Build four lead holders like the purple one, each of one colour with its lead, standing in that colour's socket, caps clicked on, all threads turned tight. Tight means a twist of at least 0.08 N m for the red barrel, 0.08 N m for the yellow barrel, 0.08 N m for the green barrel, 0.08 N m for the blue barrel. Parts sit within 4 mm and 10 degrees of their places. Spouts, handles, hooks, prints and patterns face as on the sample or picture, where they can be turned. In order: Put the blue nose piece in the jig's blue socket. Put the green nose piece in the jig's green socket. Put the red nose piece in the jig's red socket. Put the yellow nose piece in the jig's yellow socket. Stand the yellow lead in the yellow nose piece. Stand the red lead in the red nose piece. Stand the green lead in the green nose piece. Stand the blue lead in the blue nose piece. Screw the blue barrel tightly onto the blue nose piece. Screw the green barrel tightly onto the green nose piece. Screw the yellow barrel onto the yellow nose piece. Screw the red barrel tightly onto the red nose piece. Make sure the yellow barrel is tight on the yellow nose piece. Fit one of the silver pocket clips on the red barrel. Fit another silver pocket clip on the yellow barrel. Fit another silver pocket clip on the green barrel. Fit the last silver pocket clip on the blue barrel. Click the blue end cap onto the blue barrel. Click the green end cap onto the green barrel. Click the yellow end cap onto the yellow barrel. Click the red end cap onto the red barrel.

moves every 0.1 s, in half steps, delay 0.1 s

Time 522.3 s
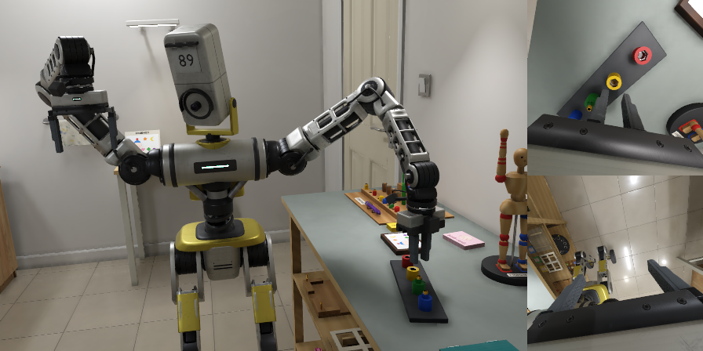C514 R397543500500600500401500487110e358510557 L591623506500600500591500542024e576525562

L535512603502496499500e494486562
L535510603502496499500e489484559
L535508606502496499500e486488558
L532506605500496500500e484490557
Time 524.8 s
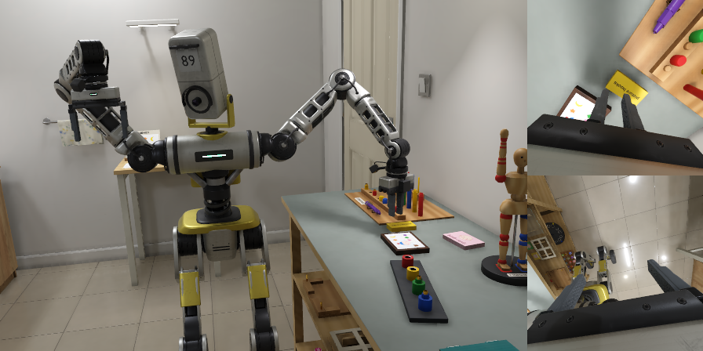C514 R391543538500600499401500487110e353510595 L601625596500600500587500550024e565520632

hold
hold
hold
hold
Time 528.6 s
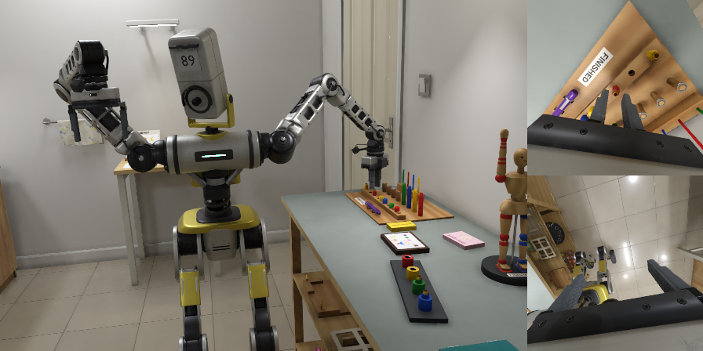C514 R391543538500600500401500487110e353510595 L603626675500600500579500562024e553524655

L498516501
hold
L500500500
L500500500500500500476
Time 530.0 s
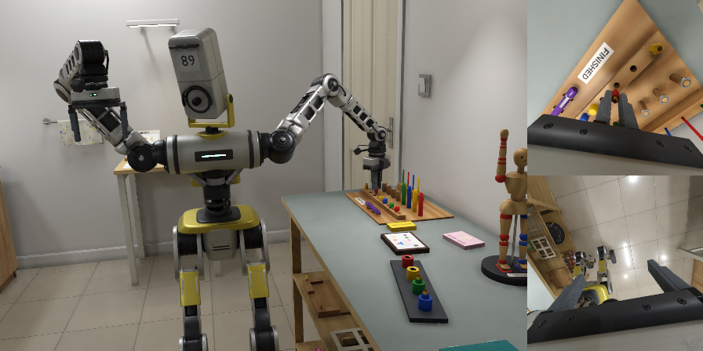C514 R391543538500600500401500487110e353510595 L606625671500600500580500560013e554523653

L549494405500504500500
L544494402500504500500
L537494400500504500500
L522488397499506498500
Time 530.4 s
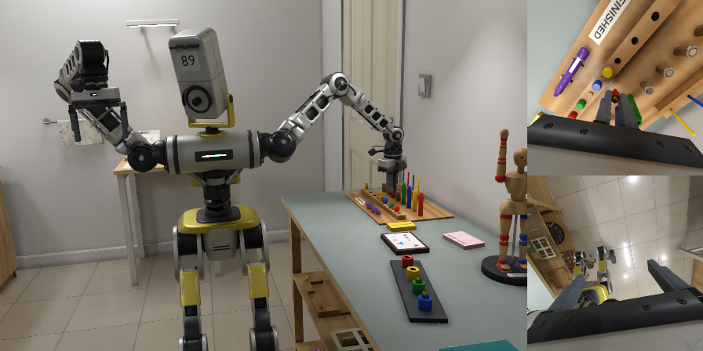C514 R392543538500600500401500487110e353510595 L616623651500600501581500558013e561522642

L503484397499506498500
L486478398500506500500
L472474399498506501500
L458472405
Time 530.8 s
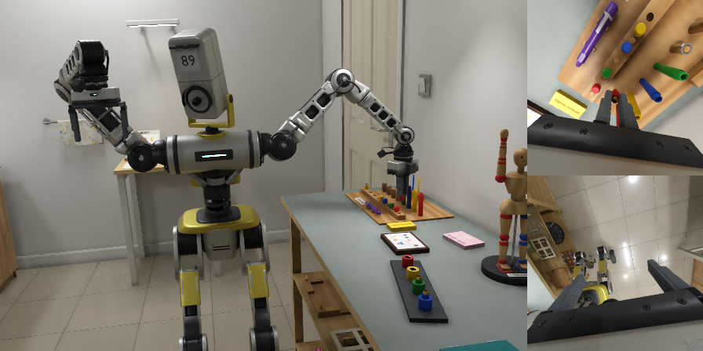C514 R392543538500600500401500487110e353510595 L617620629500600501584499555013e562518632

L449470413500504500500
L443470415500504500500
L442472413498504501500e469480513
L443474412498506501500e481498544
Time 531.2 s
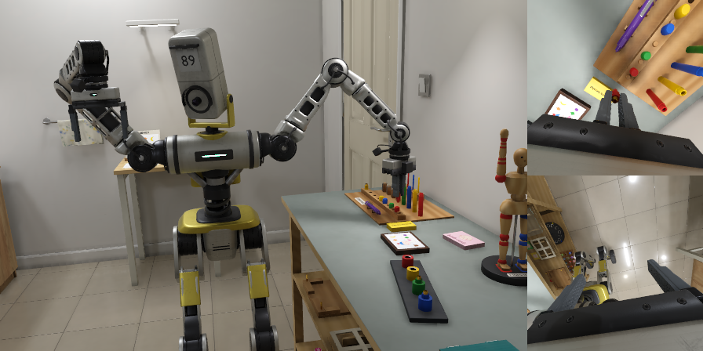C514 R391543538500600500401500487110e353510595 L607613609500600501586499552013e556509623

L452476410e494504531
L458480405500504500500e509508508
L462486400498506501500e523518499
L469490399498504501500e538528492
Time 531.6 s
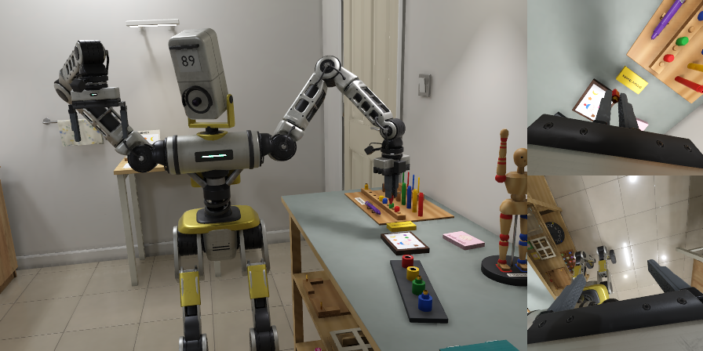C514 R391543538500600500401500487110e353510595 L595608589500600501588499548013e554509628

L475494397500504500500e550538482
L482498393500504500500e558548470
L489502392498504501500e551542448
L496506392497504500500
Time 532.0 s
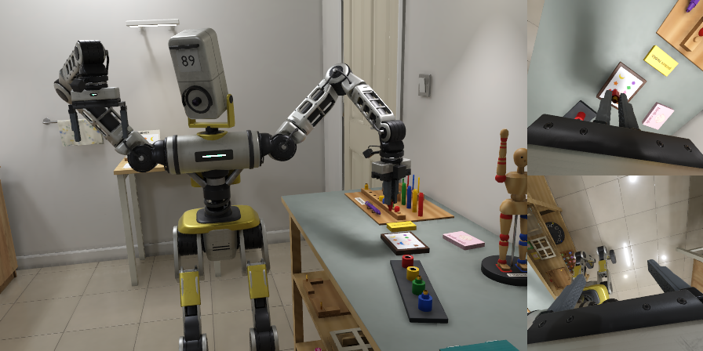C514 R391543538500600500401500487110e353510595 L590607566500600501589499545013e564517624

L499510392499504498500
L501514393499504498500
L502520395498504501500
L501532401498506501500
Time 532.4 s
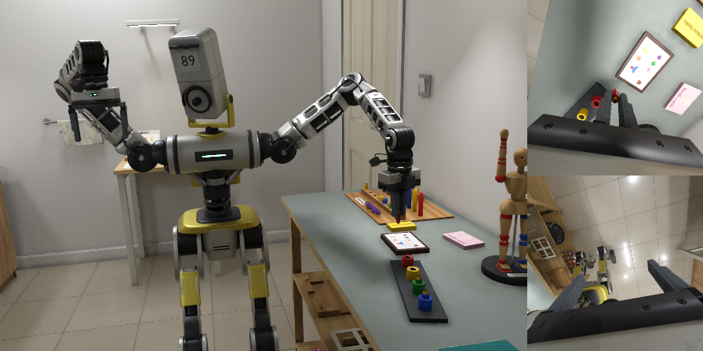C514 R391543538500600500401500487110e353510595 L589609543501600501591499542013e570524606

L500542412497506500500
L499540439
L501534466
L501526486
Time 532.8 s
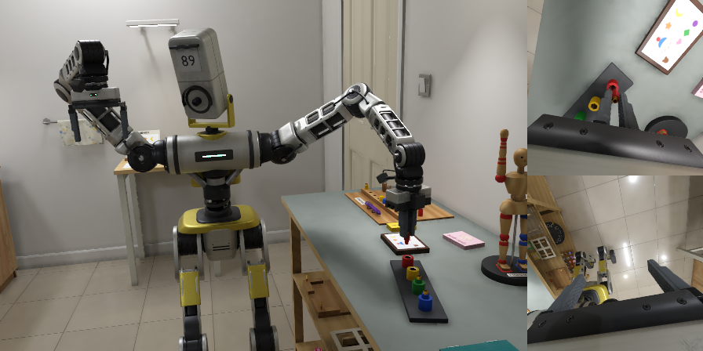C514 R392543537500600500401500487110e353510595 L589616525500600501592500540013e571531588

L501516494
L500508497500502500500
hold
L500500500
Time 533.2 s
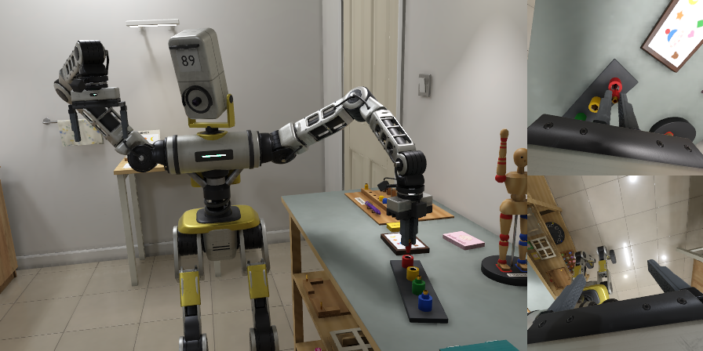C514 R391543538500600500401500487110e353510595 L589620523500600500592500539013e571533585

hold
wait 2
L498516501
L498530504
L498534504
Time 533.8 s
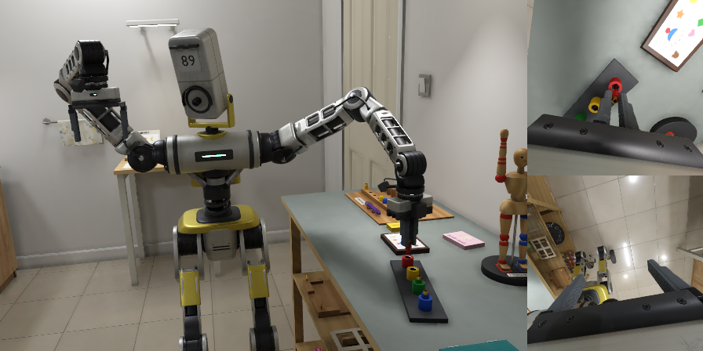C514 R391543538500600500401500487110e353510595 L589622523500600500592500539013e571533585

L500528503
L500522500
L500516500
L500518500
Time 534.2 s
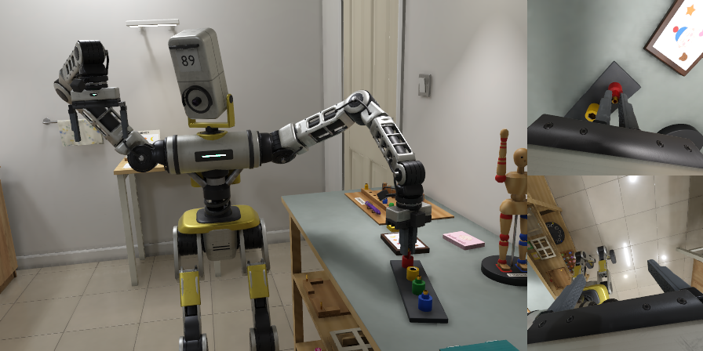C514 R391543538500600500401500487110e353510595 L589627524500600500592500539013e571535583

hold
hold
hold
L498500504501500502511
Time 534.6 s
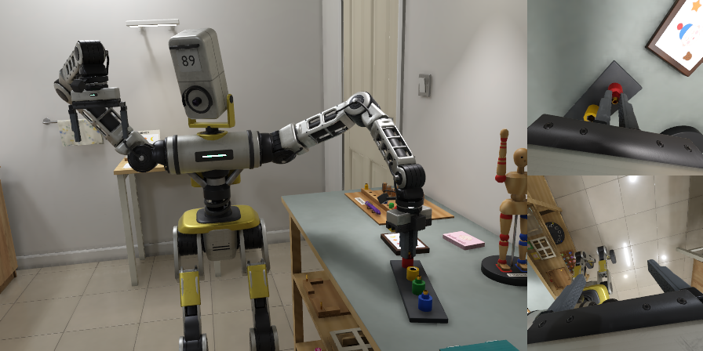C514 R392543537500600500401500487110e353510595 L589629523501600500592500539013e572536583

hold
hold
hold
hold
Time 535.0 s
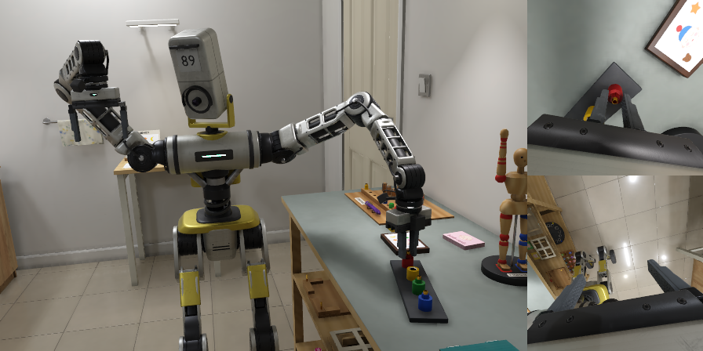C514 R391543538500600500401500487110e353510595 L589629524500600500592500539024e572536583

hold
L500480500
L501462504
L508466532499496498500
L519482567500494500500
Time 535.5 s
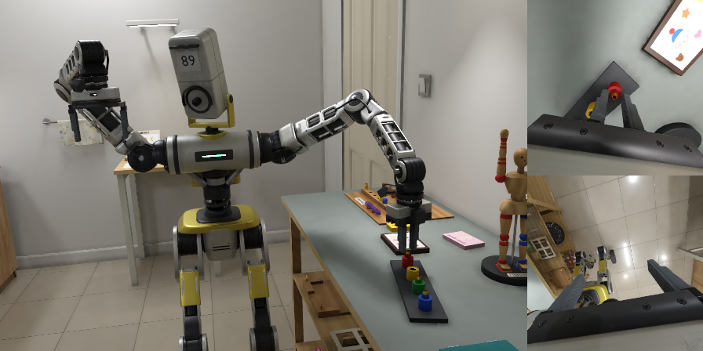C514 R391543538500600500401500487110e353510595 L589624525500600500592500539024e571535584

L524494592500494500500
L527500602500496500500e511484586
L525504606500496500500
L526506608
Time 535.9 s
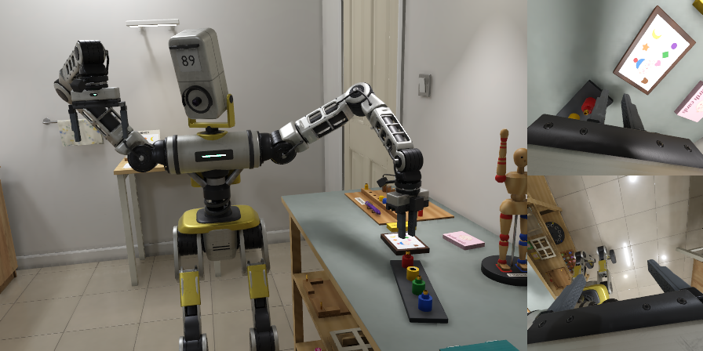C514 R392543538500600500401500487110e353510595 L595623545500600499590500543024e574531601

L526508608503498500500
L529508608503496500500
L531506607
L531506607502498499500
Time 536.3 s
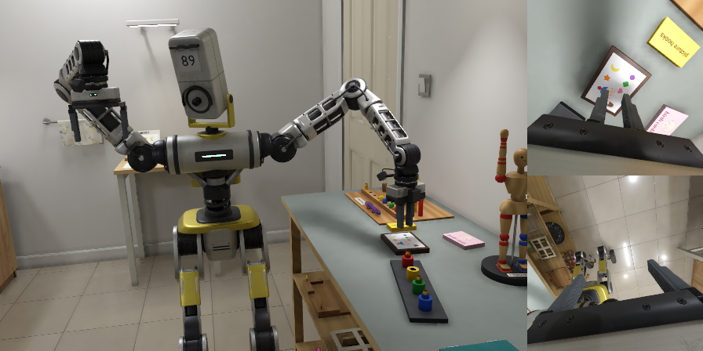C514 R391543538500600500401500487110e353510595 L601624568500600500589500545024e573527618

L533506607502496499500
L537504605500494500500
L542502602501494502500
L547500601503494500500
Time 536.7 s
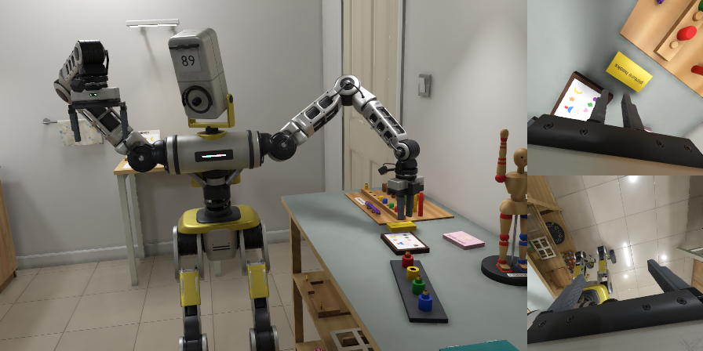C514 R391543538500600500401500487110e353510595 L608625591500600499588500548024e569525630

L547496598502494499500
L543492599500492500500
L525490603500492500500
L505492607502494499500
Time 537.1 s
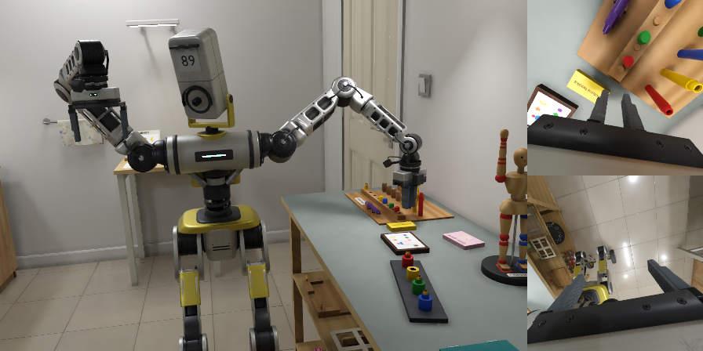C514 R392543538500600500401500487110e353510595 L618624613500600499585501552024e567527639

L492492607502496499500
L485492608500496500500
L481492609500496500500
L477494607
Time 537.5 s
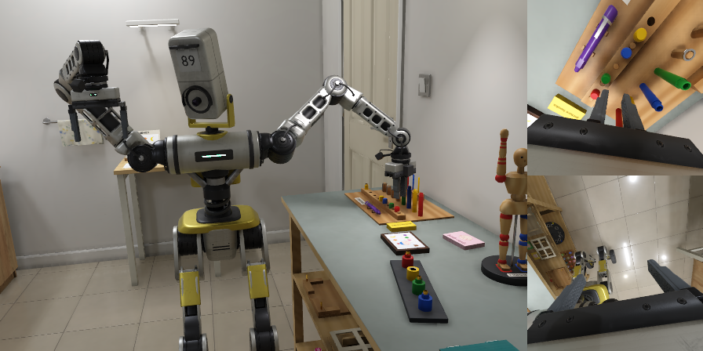C514 R392543538500600500401500487110e353510595 L616623636500600499583500555024e560526649

L475494606503496500500
L474494607
L471494607501498502500e471496521
L473494605500498500500e486486499
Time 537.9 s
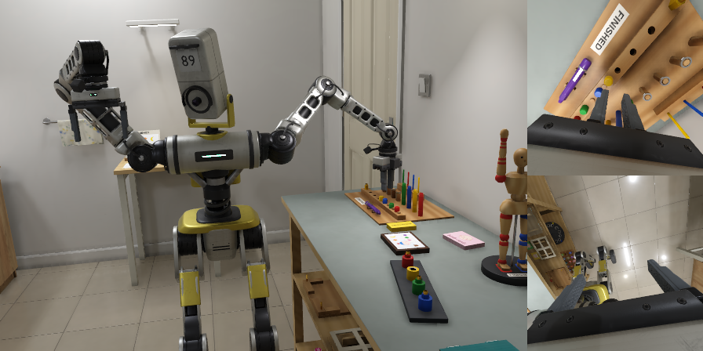C514 R392543538500600500401500487110e353510595 L610621660500600500582500557024e551526659

L473494605500496500500e496488493
L473496605500496500500e498500501
L473498602500496500500e497512513
L475502596500496500500e495520519
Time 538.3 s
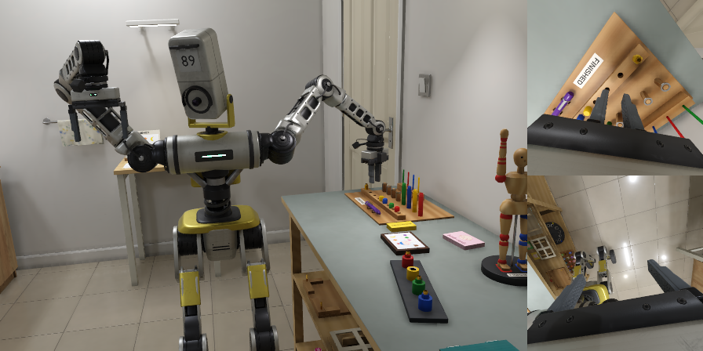C514 R391543538500600500401500487110e353510595 L604620683500600499580500559024e549525660

L480506573503496500500
L487510547503496500500
L495506522
L498502507
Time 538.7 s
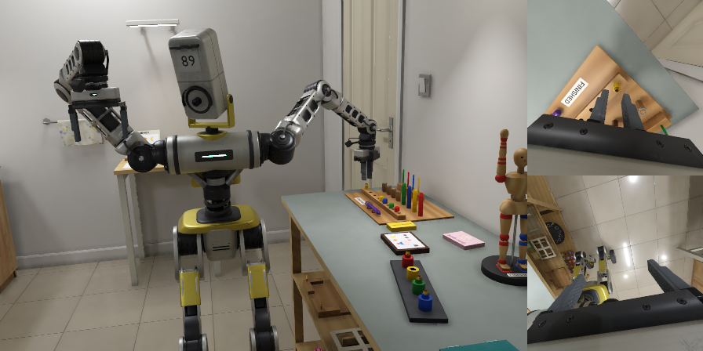C514 R392543538500600500401500487110e353510595 L600622697500600500579500562024e548529664

hold
hold
hold
L503520500
L504538502
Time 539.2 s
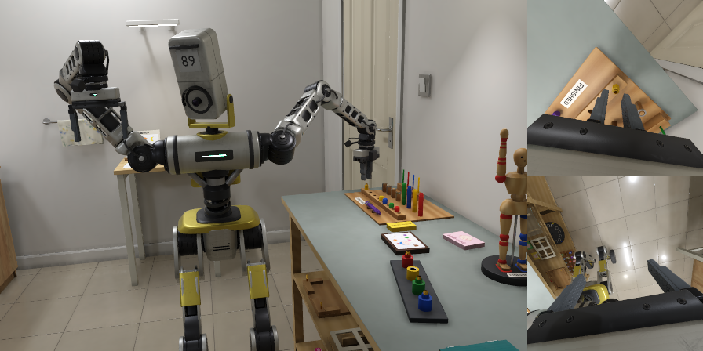C514 R391543538500600500401500487110e353510595 L600622697500600500579500562024e548529664

L503540500498500501500
L500530500
L500516500
hold
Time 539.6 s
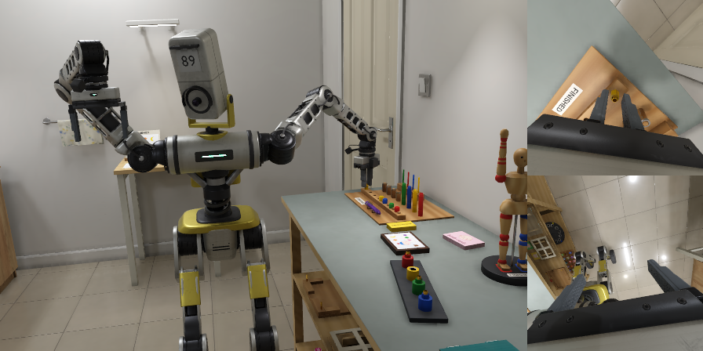C514 R392543538500600500401500487110e353510595 L600630697500600500579501562024e550534666

hold
L499500498500500500476
hold
hold
hold
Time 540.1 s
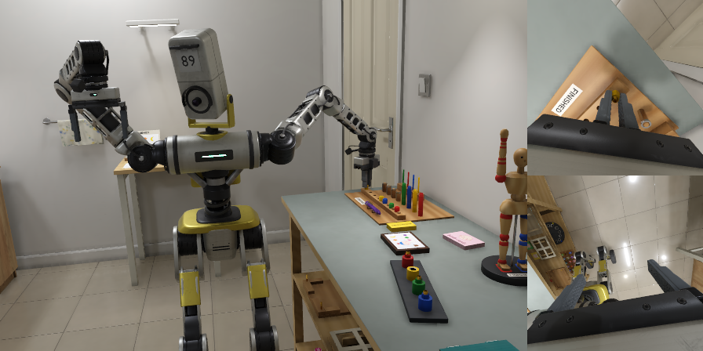C514 R391543538500600500401500487110e353510595 L600630697500600500579500562013e550534666

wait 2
L502482496
L506468485500502500500
L515470452500504500500
L525482420500506500500
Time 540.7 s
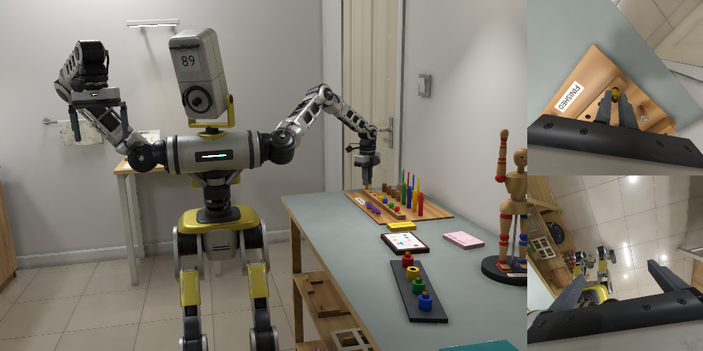C514 R392543538500600500401500487110e353510595 L601626696500600500579500561013e549532665

L531492402
L533496395500504500500
L533498392
L533498392499502498500
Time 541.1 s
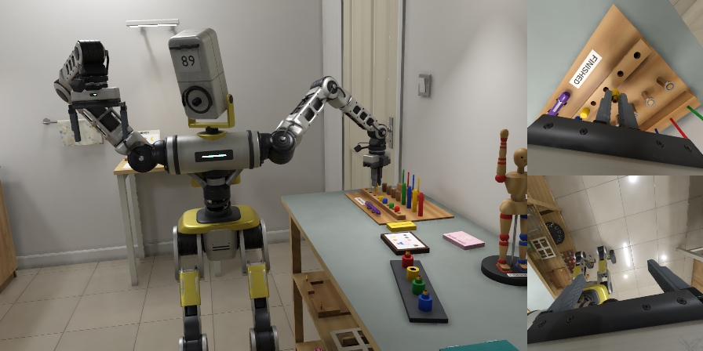C514 R392543538500600500401500487110e353510595 L607624676500600501581500559013e554525655

L533498392497502500500
L532500394498504501500
L529500393500504500500
L528502392500504500500
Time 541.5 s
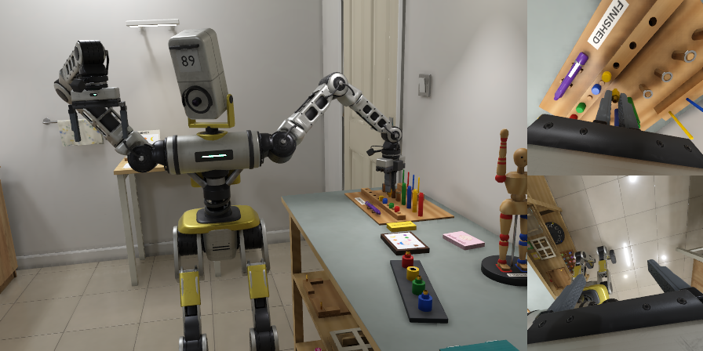C514 R391543538500600500401500487110e353510595 L614623653500600500582500557013e560522644

L525500392499504498500
L524502390499504498500
L518502390500504500500
L515502389500504500500e520504442
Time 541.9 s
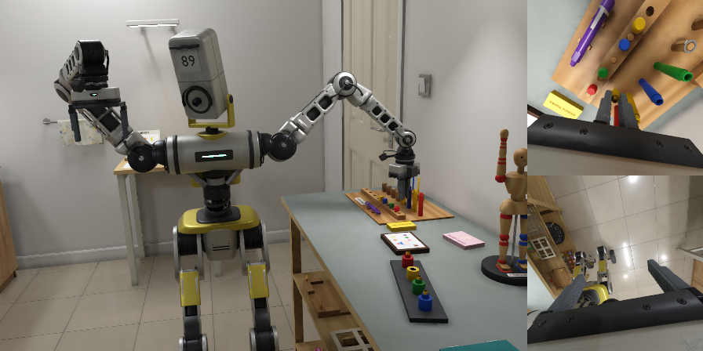C514 R391543538500600500401500487110e353510595 L620624629500600500584500555013e565521633

L511504390497506500500e518506444
L508504390497506500500e517508448
L500504389500504500500e515508449
L492504390500504500500e509506448
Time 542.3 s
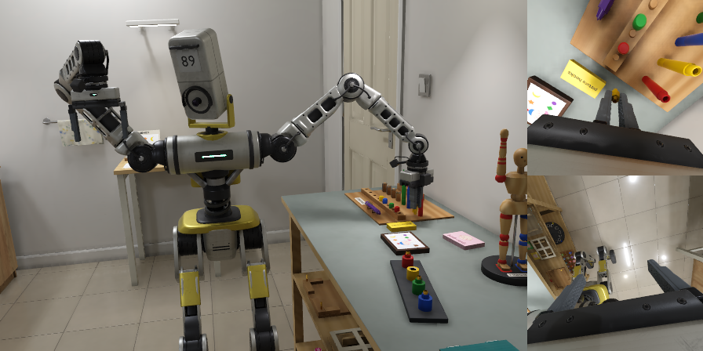C514 R391543538500600500401500487110e353510595 L622625605500600500586500551013e570523620

L484500389499506498500
L480498390
L475496391500504500500
L469494393498504501500
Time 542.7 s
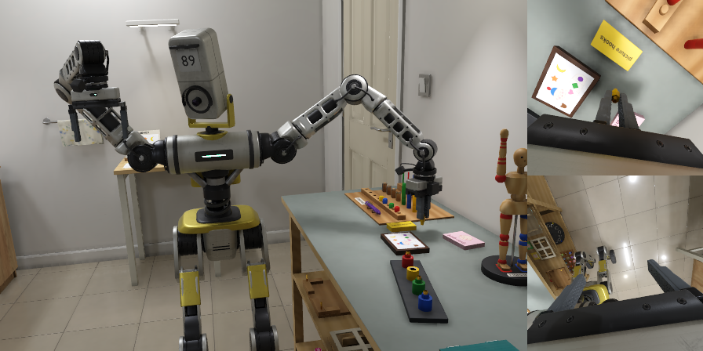C514 R391543538500600500401500487110e353510595 L619625581500600500588499548013e571524608

L465492394498506501500
L461490395
L458490398499504498500
L456490396499504498500e487506449
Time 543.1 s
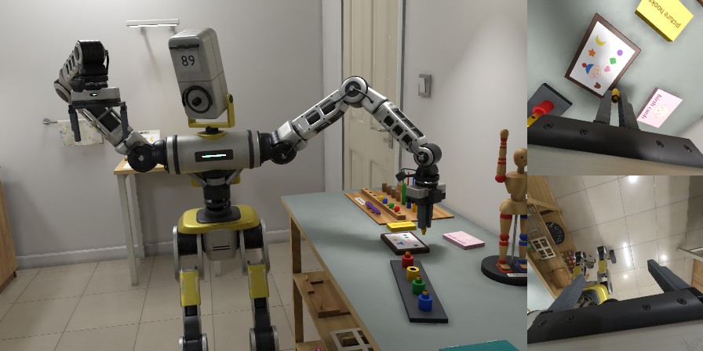C514 R392543538500600500401500487110e353510595 L612623558500600501589500545013e569525596

L455488397498504501500e497516461
L453488402e503524466
L453488402500502500500e502528465
L452490400500502500500e500532459
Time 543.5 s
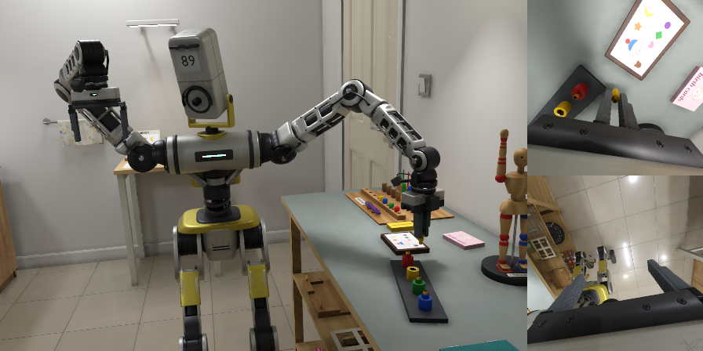C514 R392543538500600500401500487110e353510595 L602621535500600500590500543013e568527586

L453490402497504500500e496534451
L457494406497504500500e488534448
L465498425500504500500e488532453
L474502446500504500500e488524463
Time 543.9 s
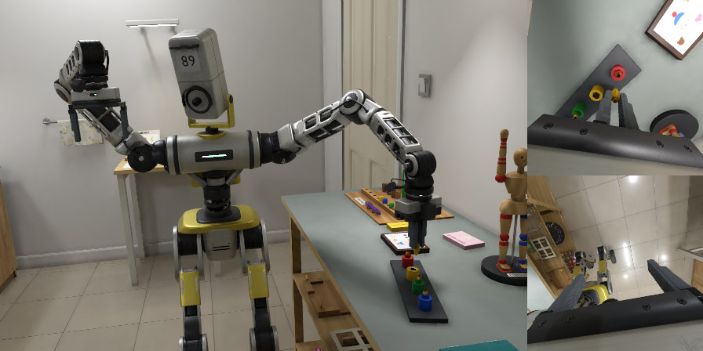C514 R392543538500600500401500487110e353510595 L592619514500600500591500541013e566535575

L485504469
L492506484498502501500
hold
hold
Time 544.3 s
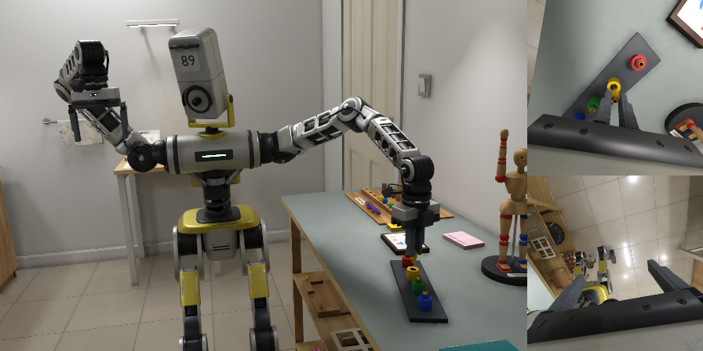C514 R391543538500600500401500487110e353510595 L588620506500600500592500539013e564539569

hold
hold
hold
L498510501495500497500
L497520500491500495500
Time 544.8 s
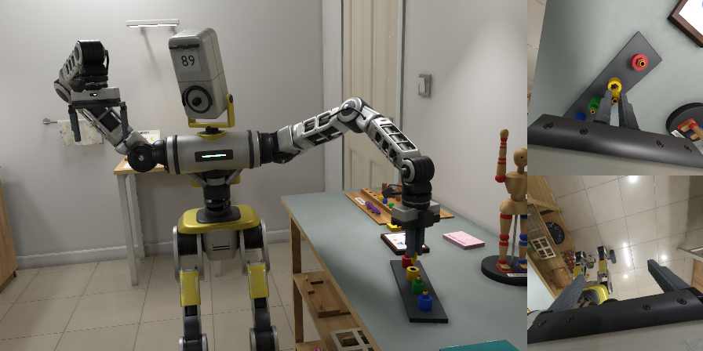C514 R392543538500600500401500487110e353510595 L588620506500600499592500539013e564539569

L497524500
L500524500497500500500
L500524500
L500518500499500498500
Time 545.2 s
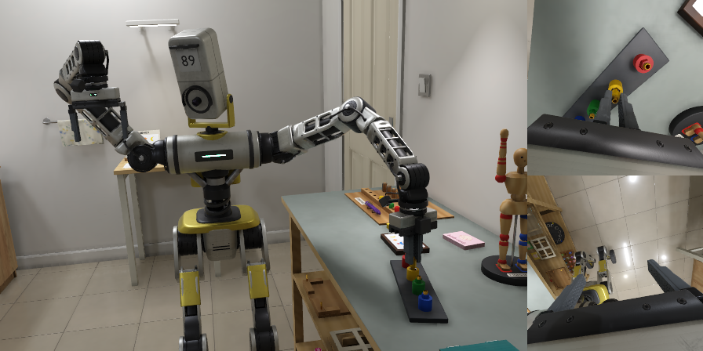C514 R392543538500600500401500487110e353510595 L587626506502600495592500539013e565539570

L500516500
L500516500
hold
hold
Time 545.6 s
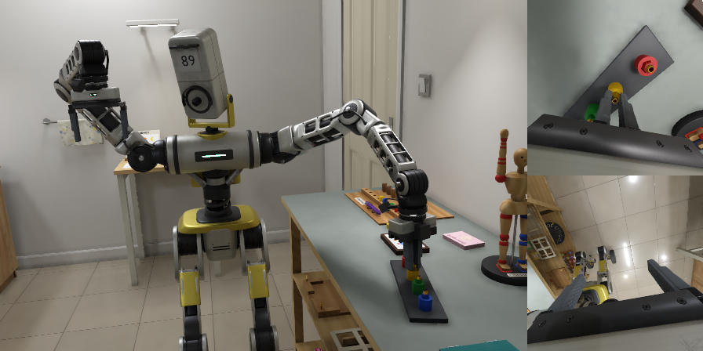C514 R391543538500600500401500487110e353510595 L587629506503600495592499539013e565540570

hold
L500500500500500500511
hold
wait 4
L500482500
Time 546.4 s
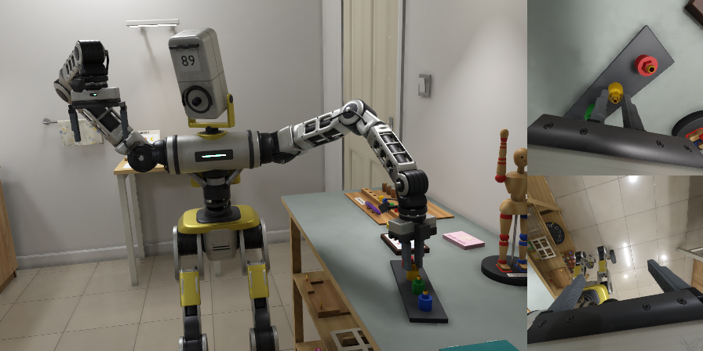C514 R391543538500600500401500487110e353510595 L587629506503600495592500539024e565541570

L500464503500502500500
L504460515503508500500
L512468534505512503500
L524474563505514503500
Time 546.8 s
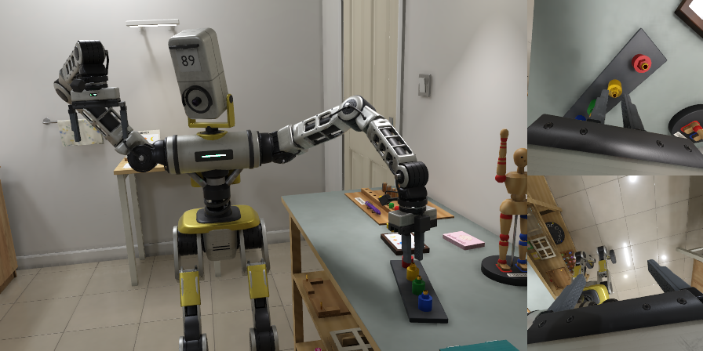C514 R391543538500600500401500487110e353510595 L587623507502600496593499537024e566537572

L532480590507516502500
L534486601507516502500
L535490603508516501497
L534492604508518501497
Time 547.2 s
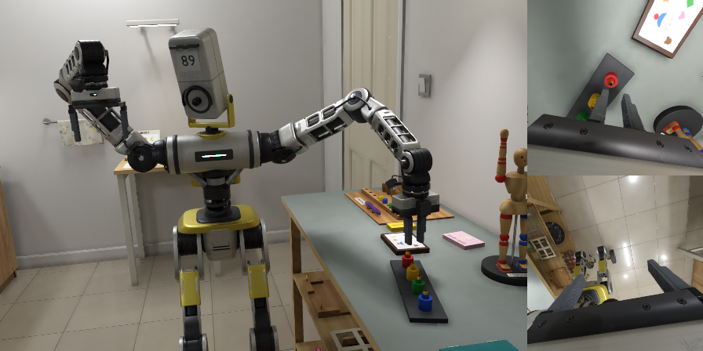C514 R391543538500600500401500487110e353510595 L594618525500600500597500526024e572533587

L535492606510520502500
L537494605510518502500
L537494605508518501500
L537492605508518501500
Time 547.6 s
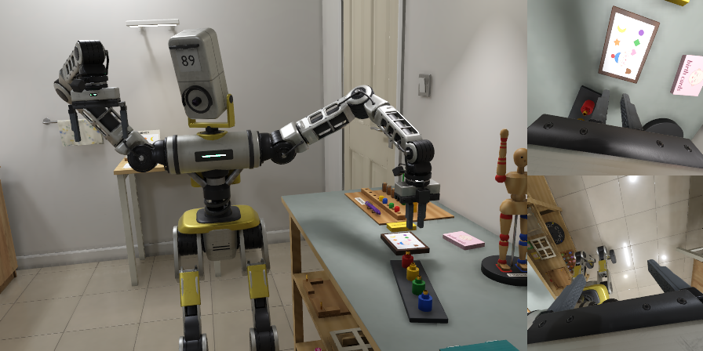C514 R392543538500600500401500487110e353510595 L601617547499600505599500512021e576533605

L538490606510518500500
L539490608510518500500
L541490606510518500500
L539490605509518498500
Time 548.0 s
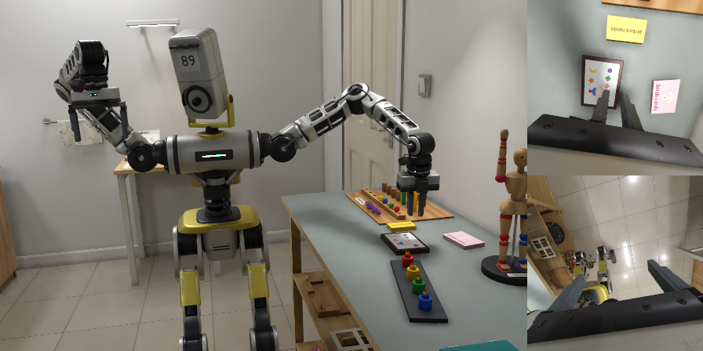C514 R391543538500600500401500487110e353510595 L609615570500599511600500498021e575531620

L539490605509518498500
L538490606509518498500
L538490606509518498500
L538490603509518498500
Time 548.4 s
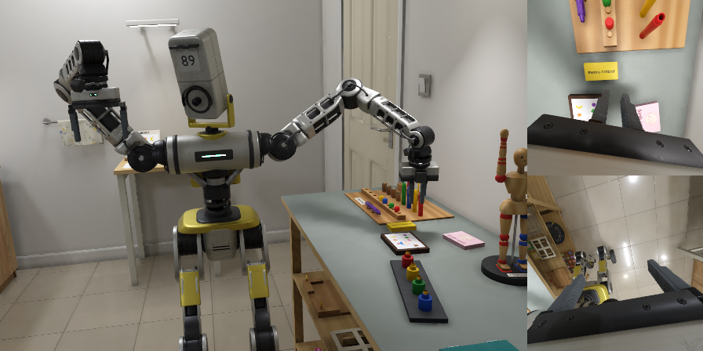C514 R391543538500600500401500487110e353510595 L617613593503599517599500484021e571527630

L538490603509518498500
L538490603509520498500
L538490603509520498497
L538490603507518496500
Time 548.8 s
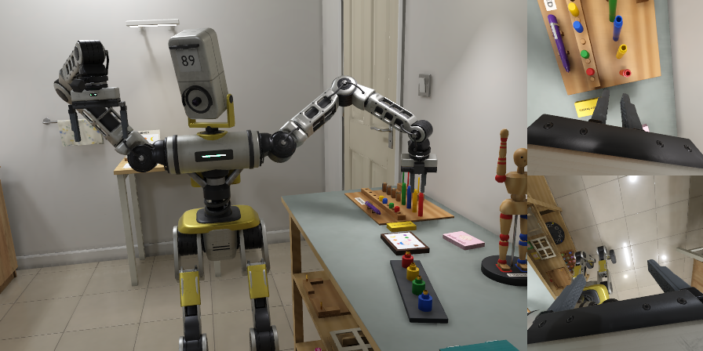C514 R391543538500600500401500487110e353510595 L626611615507597522596500470021e567526638

L538492603507518496500
L538492603507518496500
L538490603507518496500
L538490603507518496500
